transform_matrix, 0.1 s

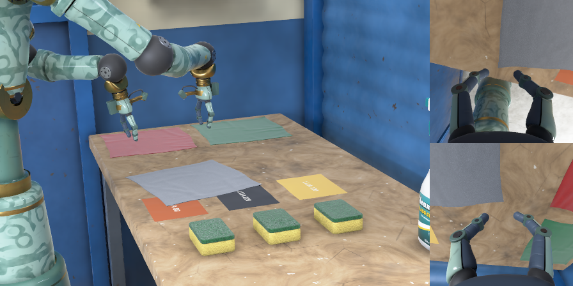R 410 -302 964, -1 0 -100, 54 84 0, 30, tips 0 -21 96, 0 20 96. L 243 -194 965, 17 -11 -98, -54 -84 0, 30, tips 0 21 96, 0 -20 97. Camera -1115 -1172 1417, 84 46 -28, 47 -88 -4
right matrix: -0.841 0.541 -0.006 0.410 0.541 0.841 0.004 -0.302 0.007 0.000 -1.000 0.964; gripper: 0.030; thumb: 0.000 -0.021 0.096; index: 0.000 0.020 0.096
left matrix: 0.825 -0.539 0.171 0.243 -0.528 -0.842 -0.110 -0.194 0.203 0.000 -0.979 0.965; gripper: 0.030; thumb: 0.000 0.021 0.096; index: 0.000 -0.020 0.097

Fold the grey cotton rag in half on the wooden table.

right matrix: -0.841 0.540 -0.006 0.411 0.540 0.841 0.003 -0.302 0.007 -0.001 -1.000 0.945; thumb: 0.000 -0.021 0.097; index: 0.000 0.020 0.097
left matrix: 0.825 -0.539 0.170 0.243 -0.528 -0.842 -0.110 -0.194 0.202 0.000 -0.979 0.945; index: 0.000 -0.021 0.096
